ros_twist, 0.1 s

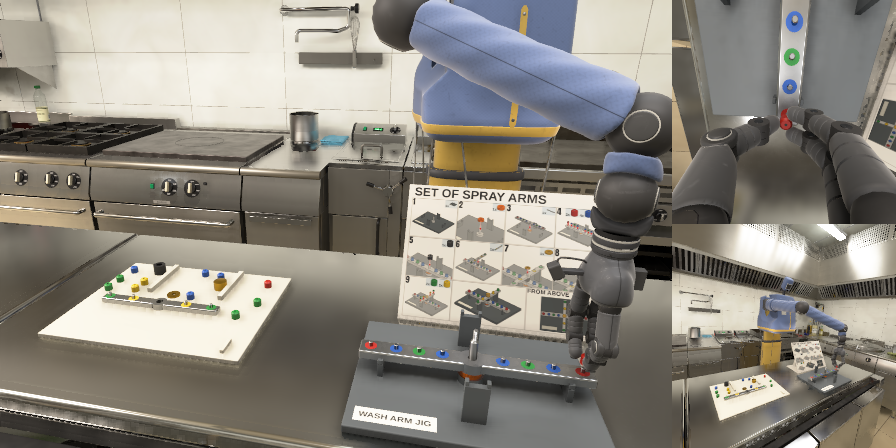R 871 91 103, 0 0 -100, -100 4 0, 7, tips 0 -17 177, 15 13 178, -15 13 178. Base. Camera 1563 -193 565, -92 -17 -36, -18 98 0

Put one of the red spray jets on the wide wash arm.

twist: {linear: {x: -0.014, y: -0.004, z: -0.031}, angular: {x: 0.00, y: 0.00, z: 0.00}}
gripper: {position: 0.004}
thumb: {thumb_x: 0.000, thumb_y: 0.000, thumb_z: 0.000}
index: {index_x: 0.000, index_y: 0.000, index_z: 0.000}
middle: {middle_x: 0.000, middle_y: 0.000, middle_z: 0.000}
cmd_vel: {linear: {x: 0.000, y: 0.000}, angular: {z: 0.00}}
